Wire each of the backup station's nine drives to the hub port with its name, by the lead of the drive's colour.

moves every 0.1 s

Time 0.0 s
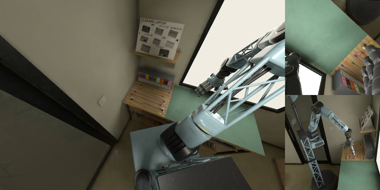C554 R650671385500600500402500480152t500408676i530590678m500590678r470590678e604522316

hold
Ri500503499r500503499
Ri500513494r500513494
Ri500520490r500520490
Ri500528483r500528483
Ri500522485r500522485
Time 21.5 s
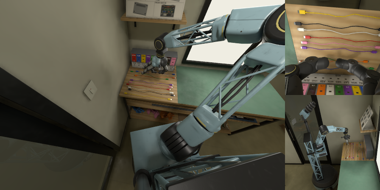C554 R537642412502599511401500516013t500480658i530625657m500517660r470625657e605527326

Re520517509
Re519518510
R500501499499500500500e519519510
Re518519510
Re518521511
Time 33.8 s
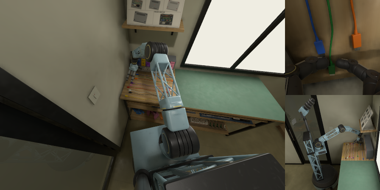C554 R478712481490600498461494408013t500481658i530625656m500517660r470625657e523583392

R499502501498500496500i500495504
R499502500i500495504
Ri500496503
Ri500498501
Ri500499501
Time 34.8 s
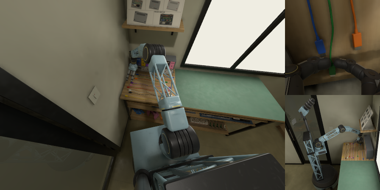C554 R478712481494600496461494408004t500485657i530625656m500512660r470625657e521585392

Rt500503501m500495500
Rt500503501m500495500
Rt500504501m500500499
Rt500500499m500498499
Rt500502498i500498503m500494496r500497502
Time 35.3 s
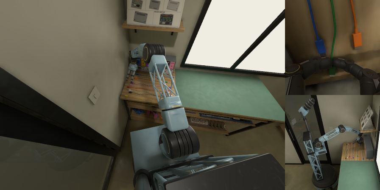C554 R478712481494600496461494408000t500488658i530625656m500510661r470625657e521585392

Ri500497503m500493497r500496504
Ri500496504r500496504
R499499500i500495505r500496503
R499497500r500499501
R500492500i500497502
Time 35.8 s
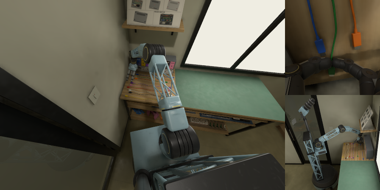C554 R477712481494600496461494408000t500487657i530622660m500508660r470619662e521585392

R500486500r500499501
R500482500t500503499r500500499
R499481500r500500499
R500486500r500499500
R500493499t500504498m500494497r500498502
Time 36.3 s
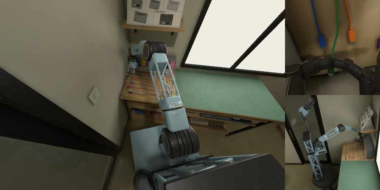C554 R477704481494600496461494408000t500487658i530615665m500508660r470620661e522580390

Ri500505496m500493496r500497503
Rt500505498i500504497m500492496r500496504
Rt500505497i500502498m500491495r500494505
Rt500506497i500500499r500495503
Ri500498501m500490494r500499501
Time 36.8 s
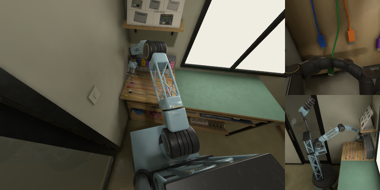C554 R477704481494600496461494408000t500487658i530616664m500507660r470613667e522580390

R499500500t500507496i500494504m500489493r500499501
Ri500492505m500488493r500496502
Rt500508496i500492505r500499501
Rt500508495i500492505m500487492r500499500
Rt500509495i500494504m500486491r500497502
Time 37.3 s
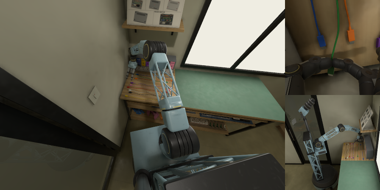C554 R477704481494600496461494408000t500487658i530607670m500507660r470613667e521580390

Ri500509494r500508494
Ri500519486r500508494
Ri500519486r500508494
Ri500513490r500508494
hold
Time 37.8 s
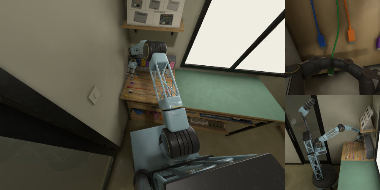C554 R477704481494600496461494408000t500487658i530624657m500508660r470613667e521580390

hold
Rr500508493
hold
hold
hold
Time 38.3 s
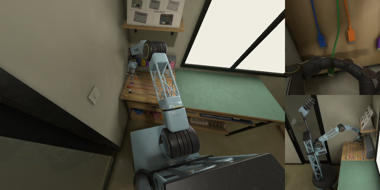C554 R477704481494600496461494408000t500487658i530626655m500508660r470621660e521580390

R505493497500501501500
R510485493501502502500
R520471487502504503500
R527461482503505504500
R533453478503506505500
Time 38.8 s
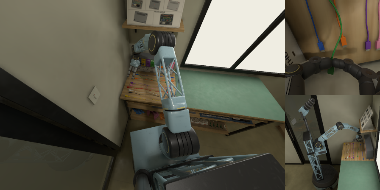C554 R485692475489599500456495410000t500487658i530626655m500508660r470621660e529566385

R535449476503507505500
R536448475503508506500
R536447475503508506500e531447460
R538446474503508506500
R537444474504507505500
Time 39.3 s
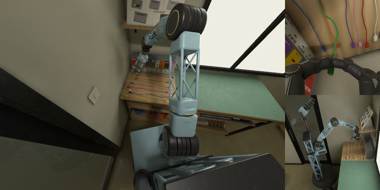C554 R503665462480598509445497417000t500487658i530626655m500508660r470621660e545538365

R539443474504507505500
R541441477503508505500
R542440479503508504500
R544439483502508502500
R544438486502508501500
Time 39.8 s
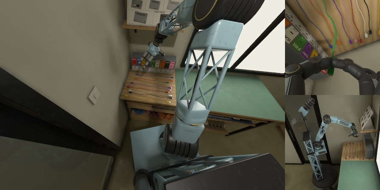C554 R524635452476595520434499425000t500487658i530626655m500508660r470621660e557518339

R545439491501508501500
R544441493500508500500
R541444495500508500500
R537450497500507499500
R534460497500506499500
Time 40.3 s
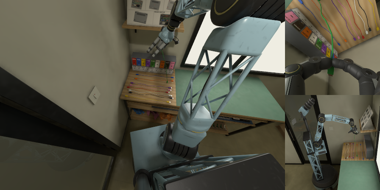C554 R544607448479595524424500435000t500487658i530626655m500508660r470622660e559510321

R532470498500505499500
R530481497500504500500
R528488497500503500500
R529496497499503500500
R533499497500504500500
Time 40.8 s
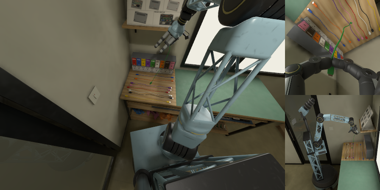C554 R560600447481595525420500440000t500487658i530626655m500508660r470622660e561508317

R539501496500504500500
R545500494500505499500
R549500493500505499500
R555500493500506500500
R562500492500506500500
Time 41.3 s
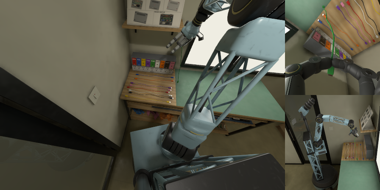C554 R584600443483595527415500447000t500487658i530626655m500508660r470622660e565508316

R566500492500507500500
R567500492500507499500
R564500492500507499500
R560500493500506500500
R554501493500506500500
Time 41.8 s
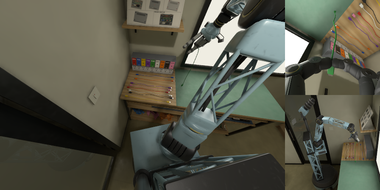C554 R617600439486595529410500457000t500487658i530626655m500508660r470622660e574511317

R548500494500505499500
R541502495500505499500
R535506496500504500500
R530510497500503500500
R525513497500503499500
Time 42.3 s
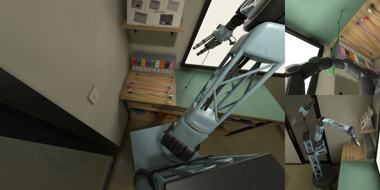C554 R636603437488595530407500464000t500487658i530626655m500508660r470622660e582514320

R518512497
R511510498500502500500
R507507499500501500500
R503505500
R500503500
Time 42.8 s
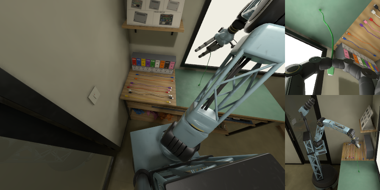C554 R640608436489595530406500466000t500487658i530626655m500508660r470622660e585516322

R499502500
R500506500
R500512500
R499522500e500503506
R497534501500501500500
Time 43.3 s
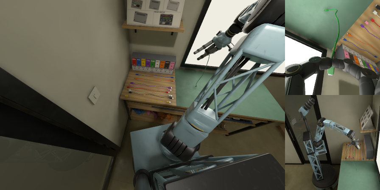C554 R640614436489595530406500466000t500487658i530626655m500508660r470622660e585516323

R486544505499502499500
R469549510499505497500
R454551515499508496500
R446551517498509495500
R446551517498509495500
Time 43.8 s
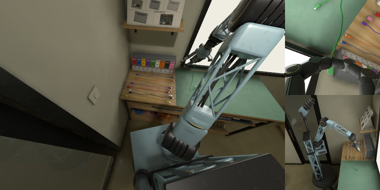C554 R622640443498596528403504476000t500487658i530626655m500508660r470622660e580518330

R449549516498509495500
R451546515498509496500
R453544514498508496500e478512528
R454544514498508496500e486514527
R453544514498508496500e491517528
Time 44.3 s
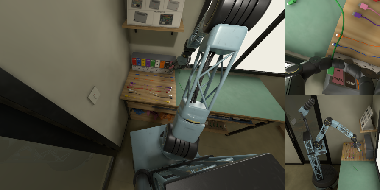C554 R598663450509597524401511491000t500487658i530626655m500508660r470622660e569523344

R452545515497509497500e493521532
R450547516497509497500e492525535
R450548516497509496500e492529537
R450547516498509496500e487532538
R451546516498509497500
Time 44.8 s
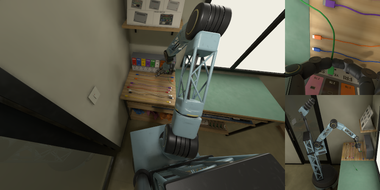C554 R573687458518597516402517506000t500487658i530626655m500508660r470622660e564537362

R454544515498508497500
R460539515498507498500
R472531517498505498500
R488520521499503499500
R498512523
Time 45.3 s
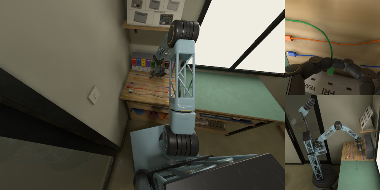C554 R559703467523597511403521515000t500487658i530626655m500508660r470622660e551553378

R502506518
R502504511
hold
R500500501501500500500
hold
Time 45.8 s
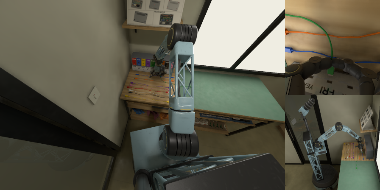C554 R560705471523597511403521515000t500487658i530626655m500508660r470622660e551557381

hold
hold
R502496506
R503493511500500499500
R503495512
R502501509
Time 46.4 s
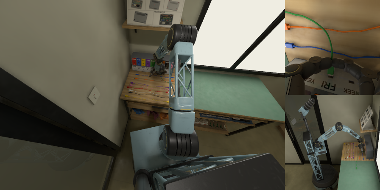C554 R560703475523597511403522514000t500487658i530626655m500508660r470622659e551558381

R502502506
R501502504
R500501503
R500501503
R501500504
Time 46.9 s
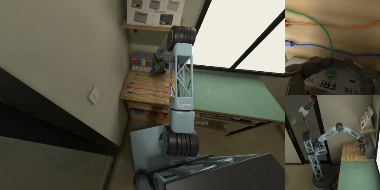C554 R561704477523597511403522515000t500487658i530626655m500508660r470622659e552560383

R501499504
R500498504
R500497504
R500497505
R500497506r500504496
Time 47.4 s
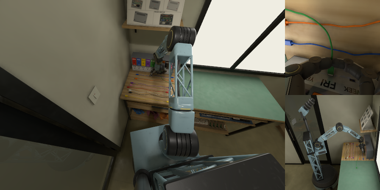C554 R561704477523597511403522515000t500487658i530626655m500508660r470622659e552560383

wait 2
Rr500504496
hold
R501498505
R501498507
R501498509
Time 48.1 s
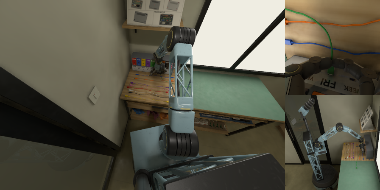C554 R561703478523597511404522515000t500487658i530626655m500508660r470622659e552561383

R502498511
R502497512
R502498512
R502498513
R503499513
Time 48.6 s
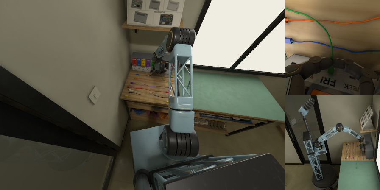C554 R561703480524597511404522515000t500487658i530626655m500508660r470622659e552562385

R502499512
R502500507
R501500503
R501500502
hold
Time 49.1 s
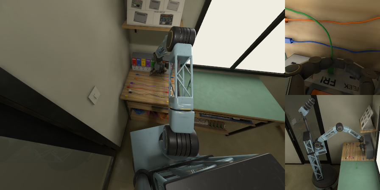C554 R561703479524597512404522515000t500487658i530626655m500508660r470622659e552561383

hold
R501500501t500500499i500498501m500503500
R501500499t500496500m500507500
Rt500492500i500499501m500512500
Rt500492500m500511500
R500500500t500495500m500505500
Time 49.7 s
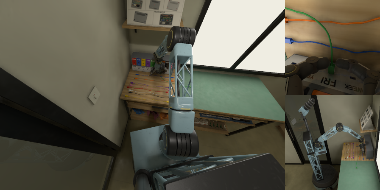C554 R561703479523597512403522515015t500481658i530625656m500519660r470622659e552561383

Rt500499500m500501500
R500499499m500498500
R499491494
R496482487500499500500m500499500
R484480480500491502500
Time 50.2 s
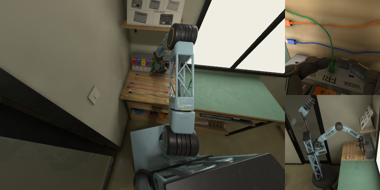C554 R560699475523597512403522513014t500480658i530625657m500517660r470622659e552557381

R470484477500482503500
R459493481499473504500
R453499488498467505500
R450503492498464505500
R450503493498464506500
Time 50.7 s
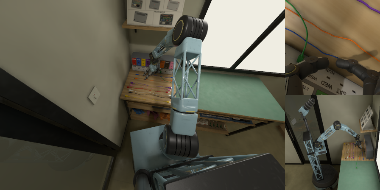C554 R537696468508598519409514462014t500481658i530625657m500517660r470622659e556549375

R449502493497464506500
R451504493496465505500
R451504493495465504500
R450503493495464504500
R450503494495464504500
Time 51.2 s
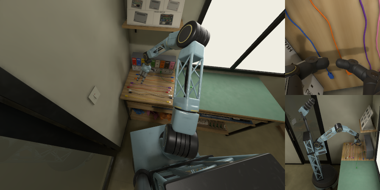C554 R512698464491599510449504414014t500481658i530625657m500517660r470622659e565557379

R453506494494466503500
R460515494495472502500
R470525496497480501500
R484527498498489501500
R494521499
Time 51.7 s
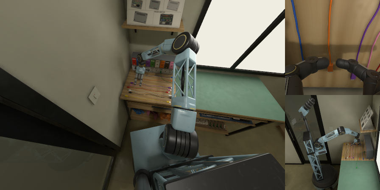C554 R496707462487599499484497401014t500481658i530625657m500517660r470622659e564572388

R501511500
hold
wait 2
R500500500
R498501501500499500500
R496502501
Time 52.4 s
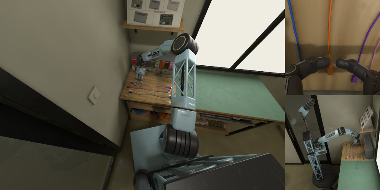C554 R496709463486599499484497401014t500481658i530625657m500517660r470622659e564574389

R495503501500498500500
R495503501
R495502502500498500500
R495502502
R495502502500499500500
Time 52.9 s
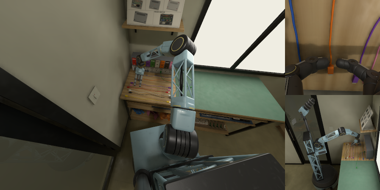C554 R493710463486599499487497401014t500481658i530625657m500517660r470622659e563576390

R495503502500499500500
R495503502500498500500
R495503502
R496502501501499500500
R497502500
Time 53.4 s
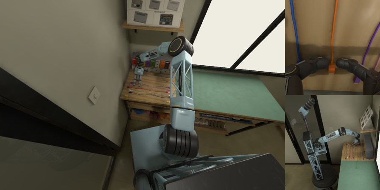C554 R491712464486599498489497401014t500481658i530625657m500517660r470622659e561578391

R497502500
R497503500
R497503500
R500500500
Rt500499501
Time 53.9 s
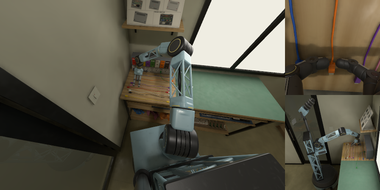C554 R490712464487599499489498401013t500481657i530625657m500517660r470622659e560578392

hold
hold
Rt500499501
hold
hold
R500501499
R499501499
Rt500498501
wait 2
Rt500502501m500497500r500502498
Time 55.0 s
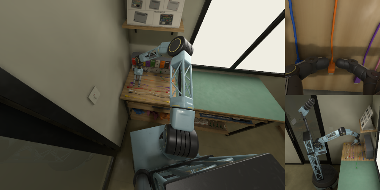C554 R490712464486599499489498401014t500480658i530625657m500517660r470622659e560578392

Rt500504500m500495500
Rt500504500
Rt500504500m500495500
R500501499t500503500m500495500
Rt500499500m500499500
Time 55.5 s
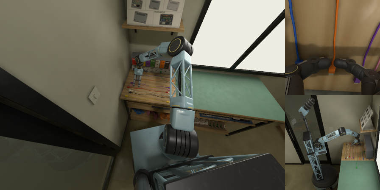C554 R490712464486599499489498401005t500484658i530625657m500512660r470621660e560578392

Rt500507496i500498502m500488493r500502498
Rt500516490i500494505m500475483r500498501
Rt500522485i500493506m500467473r500495504
Rt500518489i500492506m500473481r500492506
R500500501500500500500t500516490i500492506m500475483r500493505
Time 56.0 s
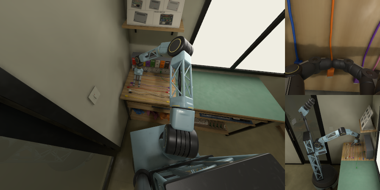C554 R490712464486599498489497401000t500488656i530621660m500507658r470614666e560578392

Rt500519488i500492506m500472479
R500500501t500522485i500492506m500468474r500497502
R500498500i500492506
R500494501i500492506
R500488500t500520486i500492505m500470476
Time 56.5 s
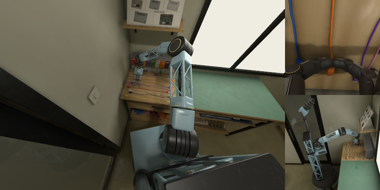C554 R490711464486599498489496401000t500489658i530614666m500507660r470606671e560578391

R500483500t500518488i500492505m500472479
R500481500t500515490i500492505m500476483
R500485501t500512492i500492505m500480487r500501499
R500492500t500510494i500492505m500484490r500502499
Rt500508495i500495502m500488493r500504497
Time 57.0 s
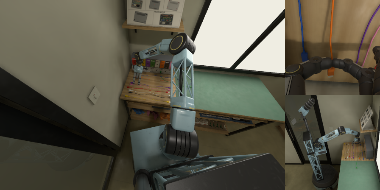C554 R490704464487599499489497401000t500488658i530601674m500507660r470603673e561573389

Ri500499500r500507495
hold
Ri500514492m500487492r500509494
Ri500521486
Ri500520486r500508494
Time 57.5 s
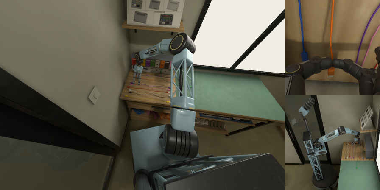C554 R490704464487599499489497401000t500488658i530610668m500507660r470609670e561573389

Ri500516487r500509493
Rr500508494
hold
Rr500508494
Rr500509492
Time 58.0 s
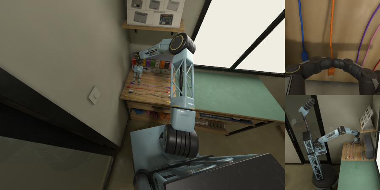C554 R490704464487599499489497401000t500488658i530626655m500507660r470618663e561573389

hold
hold
R502491499500501501500
R505481498500503501500
R510462497501507503500
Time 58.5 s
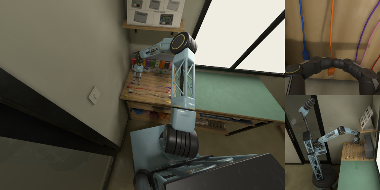C554 R491700464486599499487497401000t500488658i530626655m500507660r470622660e562571388

R513448494501510504500
R517433494501512505500
R518426492501513506500
R519422492502514506500
R519421492502515506500
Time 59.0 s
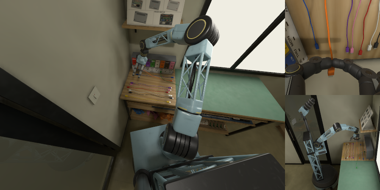C554 R498668461478597506467499406000t500488658i530626655m500507660r470622659e572548371

R519420492502515506500
R519421492502514505500
R519421492501514503500
R518422492501514501500
R517427493500513500500
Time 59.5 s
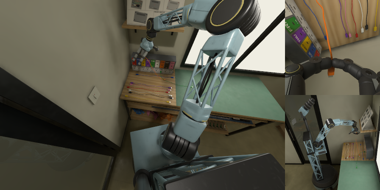C554 R508628457475595517444500417000t500488658i530626655m500507660r470622659e576527347

R516433493500512500500
R516445495500510500500
R517456496500508500500
R520470496499506500500
R522481496499505500500
